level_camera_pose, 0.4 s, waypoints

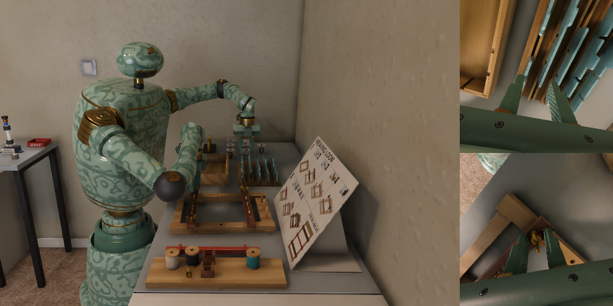R -131 541 1183, 0 100 0, 51 0 86, 24. L 75 475 1430, 0 100 0, 99 0 12, 36. Base. Camera 602, 0 32 95, 100 -1 0
R467635546500600500551500586024 L519619608500600500599500512036 B500500500

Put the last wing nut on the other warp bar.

R467625538500600500552500585024 L509619598500600500596500527036
